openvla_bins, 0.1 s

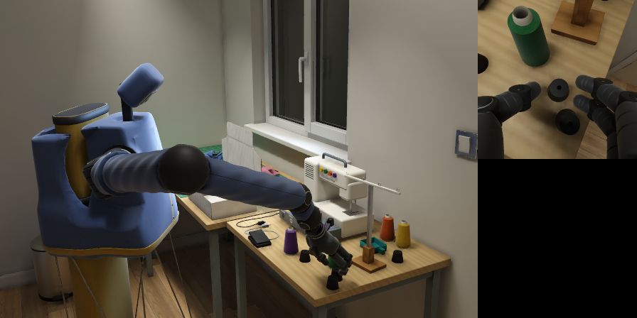R 320 354 1645, 41 67 62, 73 16 -66, 46, tips 0 -35 177, 15 34 178, -15 34 178. Camera 858, -4 -96 -27

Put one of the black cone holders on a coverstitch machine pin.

130 133 130 128 128 128 60 128 129 128 128 127 128 128 127 128
